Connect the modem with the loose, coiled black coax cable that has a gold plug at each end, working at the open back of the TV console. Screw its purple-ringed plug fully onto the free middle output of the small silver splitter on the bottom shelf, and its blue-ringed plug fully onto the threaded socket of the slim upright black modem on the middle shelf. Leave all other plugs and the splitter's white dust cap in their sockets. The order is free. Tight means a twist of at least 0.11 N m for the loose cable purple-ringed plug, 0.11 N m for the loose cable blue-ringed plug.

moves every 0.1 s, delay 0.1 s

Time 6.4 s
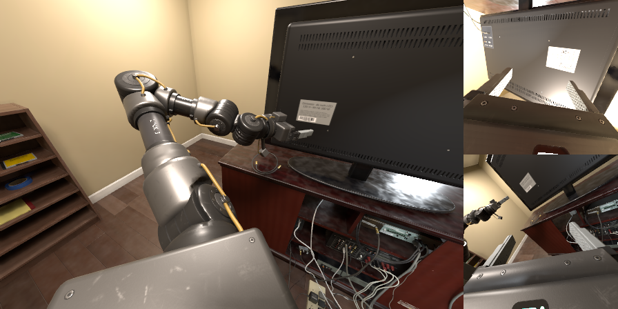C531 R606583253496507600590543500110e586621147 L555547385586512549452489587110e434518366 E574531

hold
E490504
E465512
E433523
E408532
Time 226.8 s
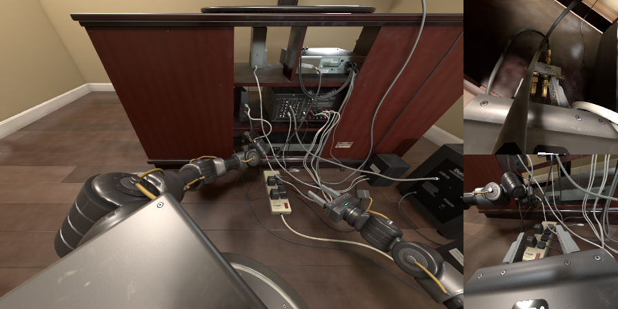C541 R579631344457524587590500544060e617604222 L516651437479560577593489534035e465613351 E545541

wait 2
L499503500499500500504
L499501500
L499494500
L499488500500500500500
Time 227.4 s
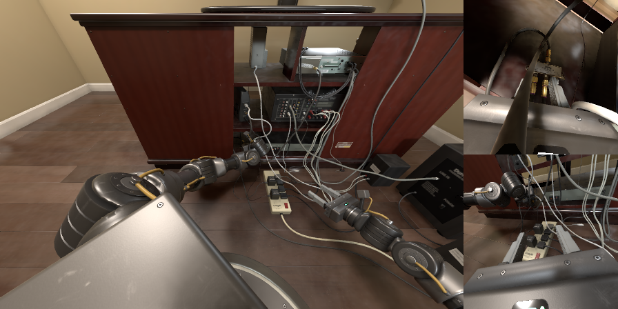C541 R579631344457524587590500544060e617604222 L516651437479561576593489534035e465614351 E545541

L499486500501500499500
hold
L499498500500500499500
L500499500
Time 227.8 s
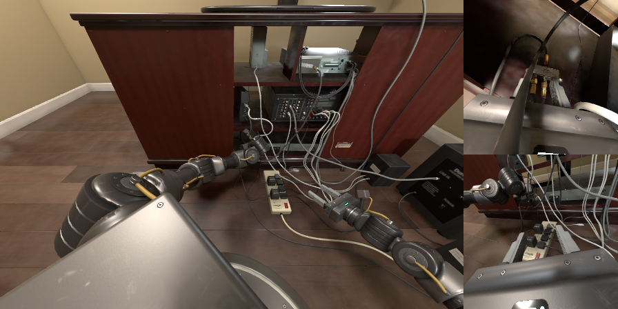C541 R579631344457524587590500544060e617603222 L516648437480561577593488534038e463613352 E545541

L500499500500500499494
hold
hold
hold
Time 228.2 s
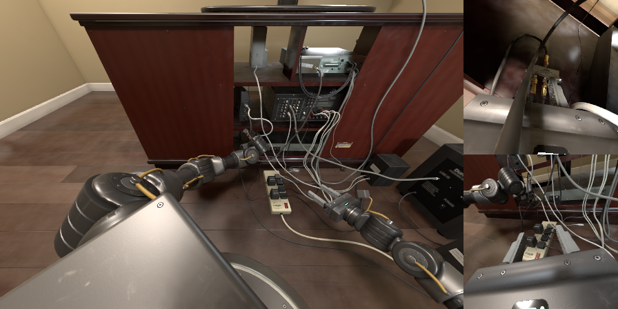C541 R579631344457524587590500544060e617603222 L516648437480561577593487534032e463613352 E545541

L500502500
L500505500
L501508500499500502500
L501508500498500506500
L501506500497500510500
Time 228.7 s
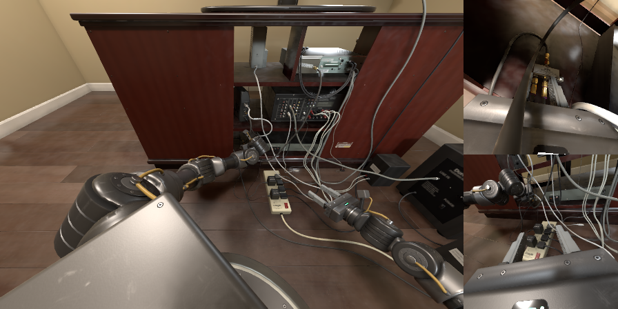C541 R579631344457524587590500544060e617604222 L516649437480561576593488534032e464613352 E545541

L501505500495500513500
L501506500495500511500
L500505500
hold
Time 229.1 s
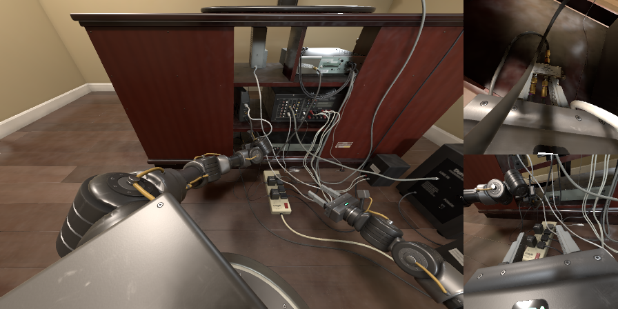C541 R579631344457524587590500544060e617604222 L517650437471561574594502535034e470610353 E545541

L499504500499500501500
hold
hold
hold
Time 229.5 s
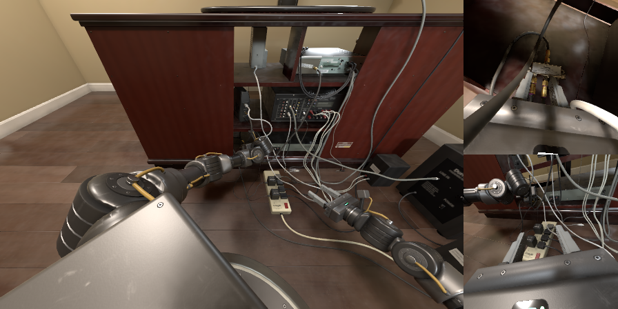C541 R579631344457524587590500544060e617604222 L517651437470561573594504535034e471610353 E545541

L499503499500500499504
L498502499500500498500
L498496499501500495500
L498489500503500492500
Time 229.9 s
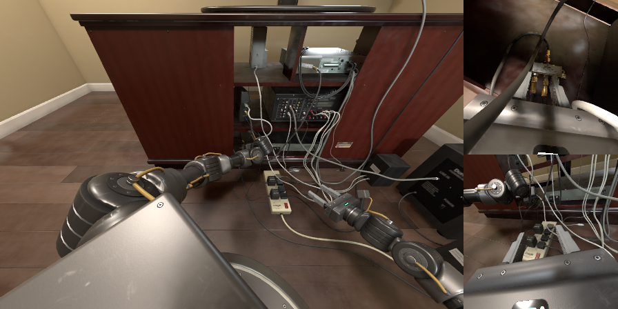C541 R579631344457524587590500544060e617604222 L516651437471561573594503535038e470610353 E545541

L498488500504500489500
L498494500504500489500
hold
L499499500501500497500
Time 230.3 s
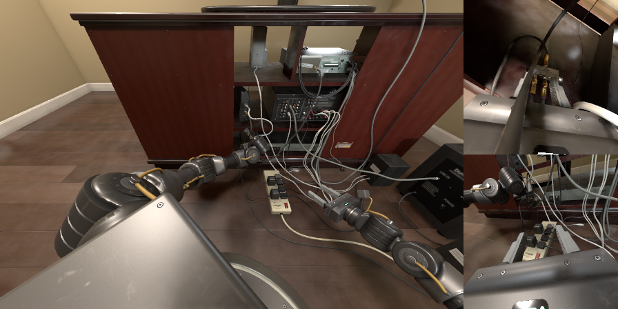C541 R579631344457524587590500544060e617603222 L516648437479561576593489534038e464612352 E545541

hold
L500500500500500500495
hold
hold
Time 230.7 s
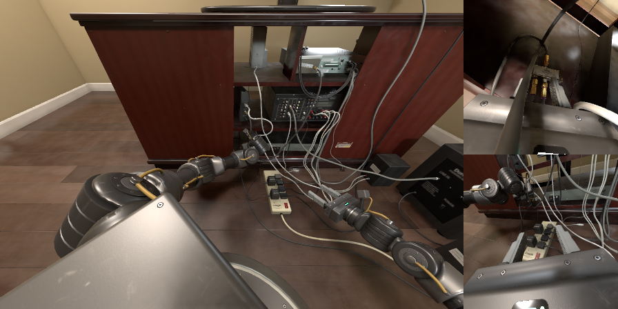C541 R579631344457524587590500544060e617604222 L515648437480561577593488534034e463613352 E545541

hold
hold
L501503500
L501507500
L501509500499500503500
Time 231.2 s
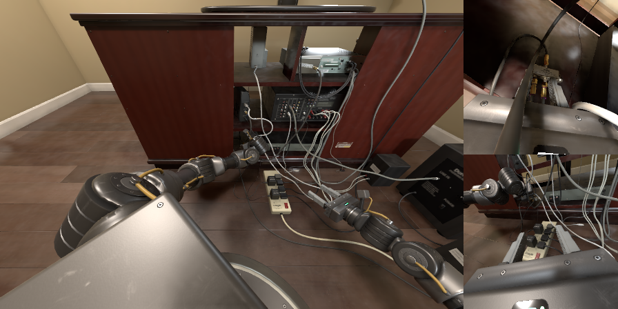C541 R579631344457524587590500544060e617604222 L516648437480561577593488534033e464613352 E545541

L500508500498500506500
L501506500496500510500
L501507500495500511500
L501506500496500509500
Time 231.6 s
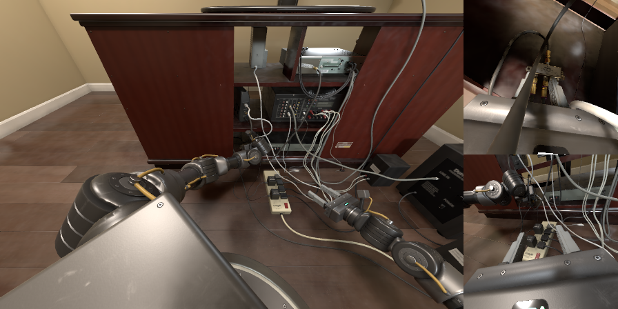C541 R579631344457524587590500544060e617604222 L516650437474561575594497534034e467612352 E545541

L500505500498500504504
L499504500
L499500500500500499500
L499492500501500496500
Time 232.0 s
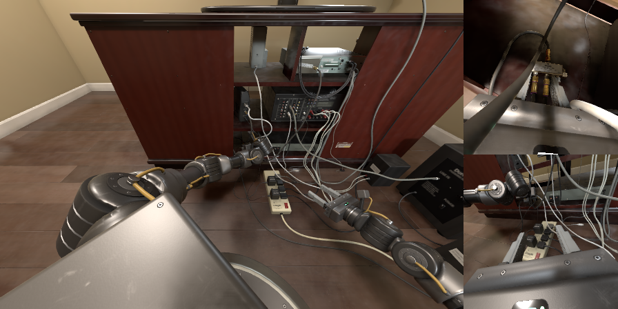C541 R579631344457524587590500544060e617604222 L516652437471561573594503535038e470611352 E545541

L499486500503500492500
L498487500504500490500
L498494499504500490500
L499499500502500493500
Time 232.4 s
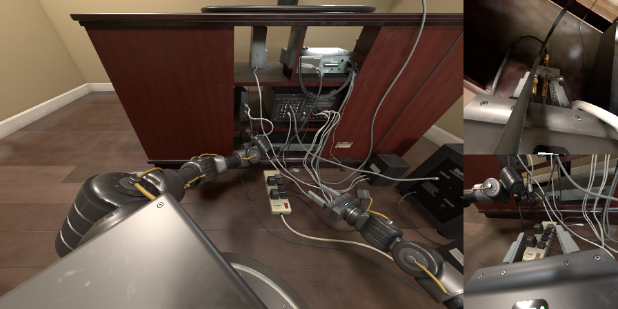C541 R579631344457524587590500544060e617604222 L516648437477561576594492534038e466612353 E545541

hold
hold
L500500500500500500494
hold
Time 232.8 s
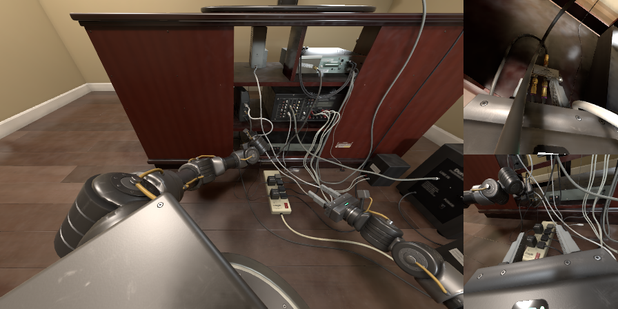C541 R579631344457524587590500544060e617604222 L516648437480561576593488534038e464613352 E545541

hold
hold
hold
L500503500
L500507500
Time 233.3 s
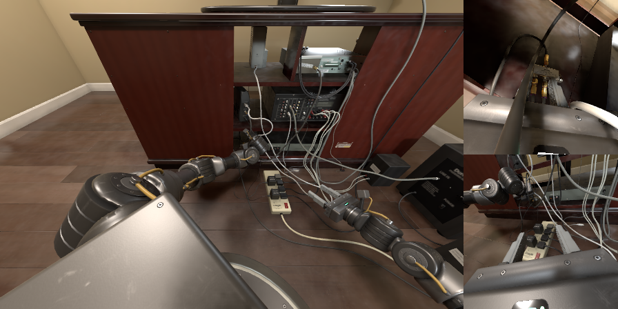C541 R579631344457524587590500544060e617604222 L516648437480561576593488534032e464613352 E545541

L501509500499500503500
L501508500498500506500
L501506500496500510500
L501508500495500512500
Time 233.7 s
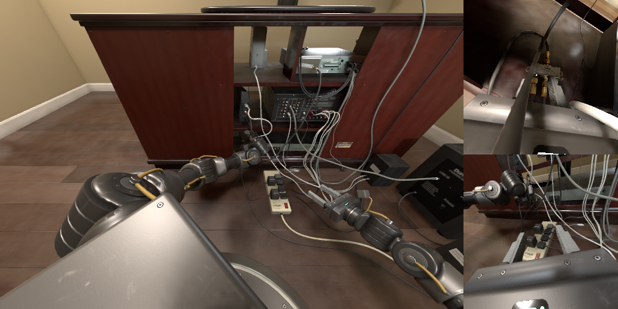C541 R579631344457524587590500544060e617604222 L516650437477561576594493534033e466613352 E545541

hold
L499506499498500504504
L499504499
L498501499
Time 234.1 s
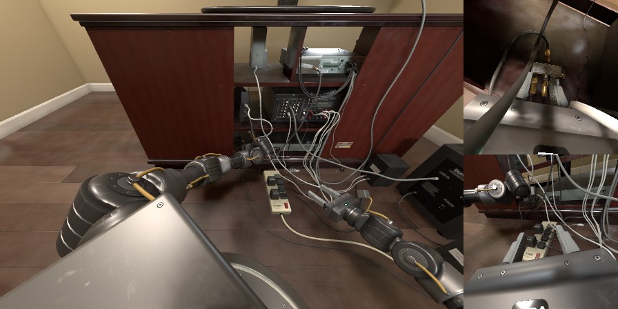C541 R579631344457524587590500544060e617604222 L517651437471561574594502534034e470611353 E545541

L499494499501500496500
L499487500503500492500
L499488500504500490500
L498494499503500490500
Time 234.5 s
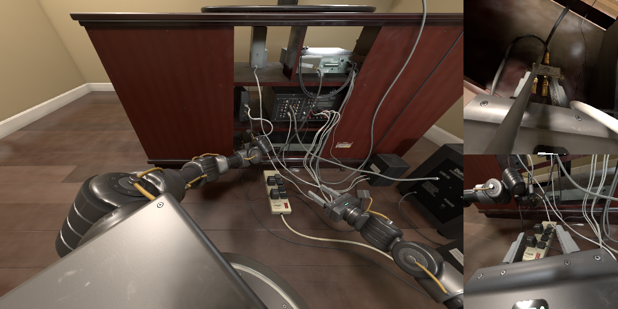C541 R579631344457524587590500544060e617604222 L516648437475561575594496534038e467611353 E545541

L499498499502500493500
L499500500
hold
L500500500500500500495
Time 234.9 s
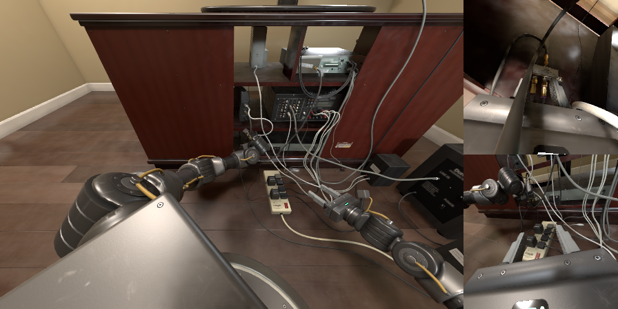C541 R579631344457524587590500544060e617603222 L516648437480561577593488534037e464613352 E545541

L500499500
hold
hold
L500500500
L500504500
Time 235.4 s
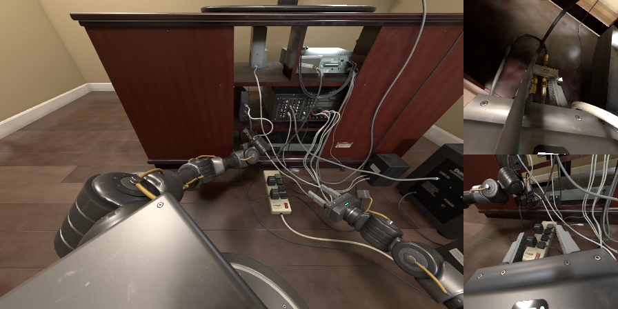C541 R579631344457524587590500544060e617604222 L516648437480561577593488534032e464613352 E545541

L500507500
L501509500499500503500
L501508501498499506500
L502506500496500510500
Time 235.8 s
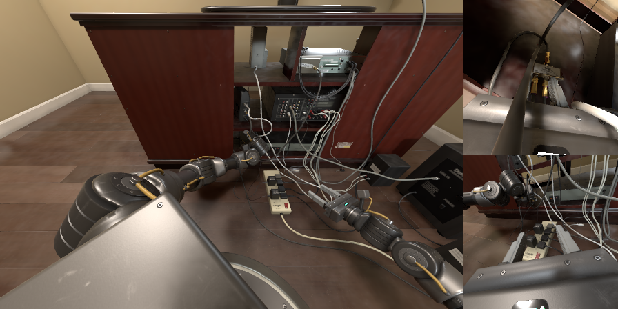C541 R579631344457524587590500544060e617604222 L516650437479561576593490534033e464614351 E545541

L501507500495500512500
L501507500496500509500
hold
L499505499
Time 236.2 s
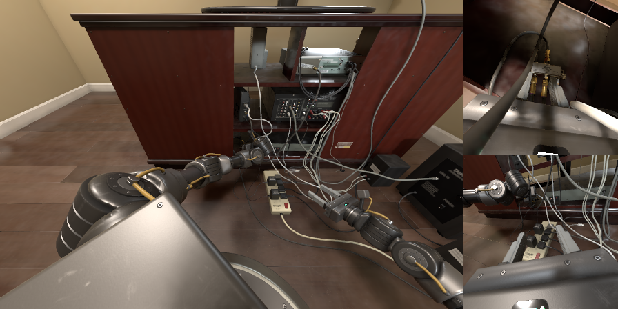C541 R579631344457524587590500544060e617604222 L516651438471561574594503535034e471611352 E545541

hold
hold
hold
L499504499499500500504
L499502499500500499500
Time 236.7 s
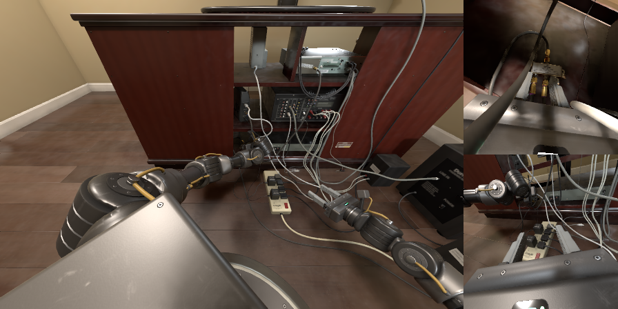C541 R579631344457524587590500544060e617604222 L516651437471561574594503535034e471611352 E545541

L499495499501500496500
L499487499502500492500
L498487500503500490500
L498494500504500490500
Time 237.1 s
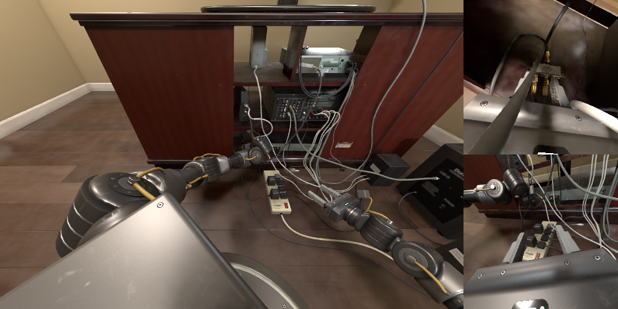C541 R579631344457524587590500544060e617603222 L516649437474561574594498535038e468611352 E545541

L499499500503500493500
hold
hold
L500500500500500500494
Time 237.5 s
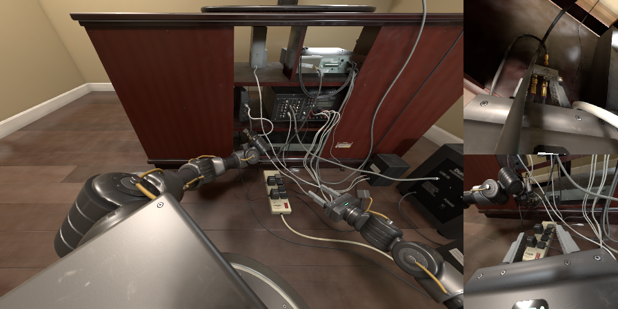C541 R579631344457524587590500544060e617603222 L516648437480561577593487535038e464613352 E545541

hold
hold
hold
hold
L500504500
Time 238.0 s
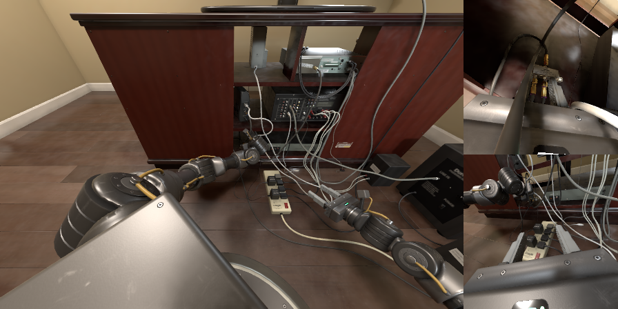C541 R579631344457524587590500544060e617604222 L516648437480561577593487535032e464613352 E545541

L500507500500500501500
L501510500499500503500
L502509500497500506500
L502509500496500509500
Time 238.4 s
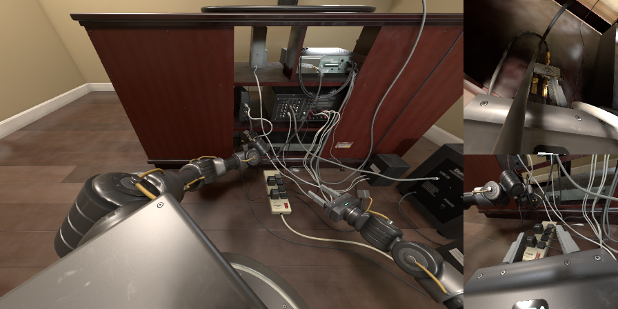C541 R579631344457524587590500544060e617604222 L516650437478561576593490535033e465613351 E545541

L501510500495500511500
L500510500496500508500
L499508499498500504503
L499503499
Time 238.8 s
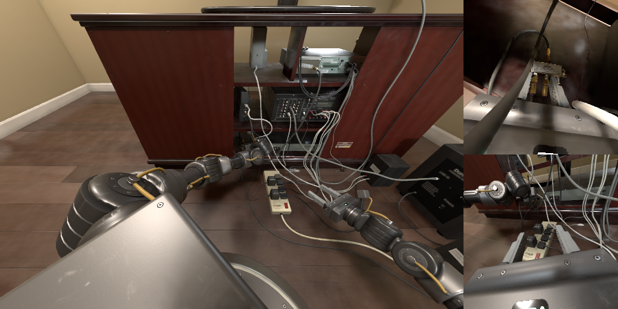C541 R579631344457524587590500544060e617604222 L516652437471561574594502535036e471611352 E545541

L499498499
L499491499500500496500
L499485499502500492500e483500504
L499487500504500490500
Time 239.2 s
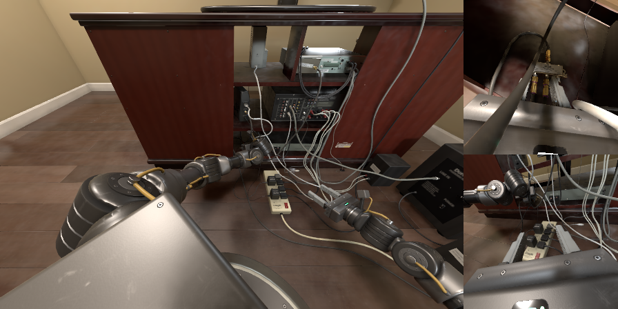C541 R579631344457524587590500544060e617603222 L516650437473562574594499535038e470611352 E545541

L498494500504500491500
L499499500502500494500
hold
hold
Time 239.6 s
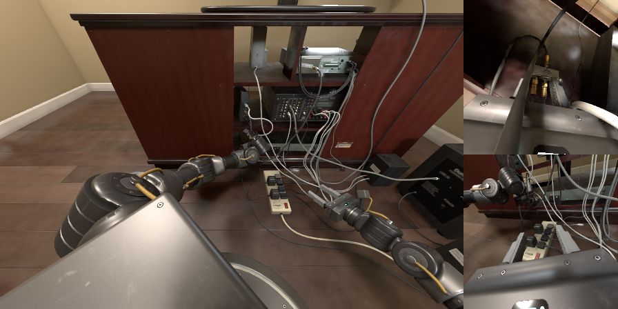C541 R579631344457524587590500544060e617604222 L516648437479561576593488535038e464612352 E545541

L500500500500500500495
L500500500
hold
hold
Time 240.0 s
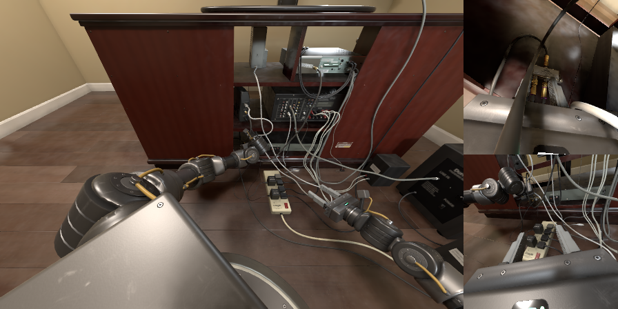C541 R579631344457524587590500544060e617604222 L516648437479561577593488535033e464613352 E545541

hold
L500504500
L500508500
L501510500499500503500
L501509500498500506500
L501509500496500510500
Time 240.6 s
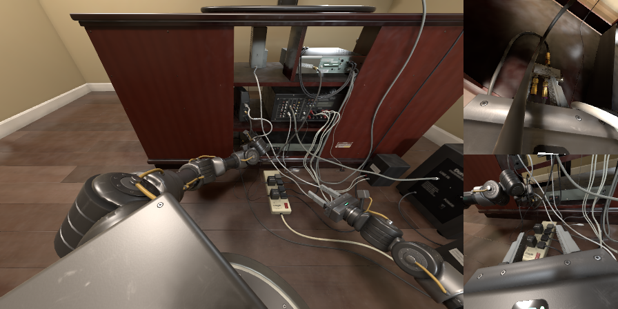C541 R579631344457524587590500544060e617604222 L516650437479561576593488535033e465613352 E545541

L500510500495500511500
L500509500496500508500
hold
hold
